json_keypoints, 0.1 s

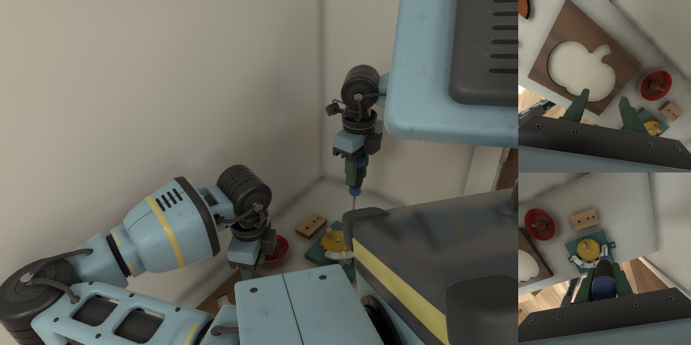R 557 11 190, 1 -1 -100, 57 -82 1, 29. L 403 268 118, 9 0 -100, 90 -42 9, 54. Base. Camera -118 282 695, 83 -7 -56, -15 -98 -9
{"right": {"points": [556.1, 12.0, 309.9, 543.3, 31.5, 189.7, 571.2, -8.9, 190.2]}, "left": {"points": [391.6, 268.6, 237.1, 436.5, 252.8, 120.8, 369.3, 284.1, 114.4]}, "base": [0.0, 0.0, 0.000]}

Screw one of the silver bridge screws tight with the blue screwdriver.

{"right": {"points": [555.6, 13.2, 308.9, 556.1, 22.8, 188.9, 558.1, 2.5, 189.0]}, "left": {"points": [391.8, 268.4, 237.1, 436.6, 252.6, 120.8, 369.4, 283.9, 114.4]}}
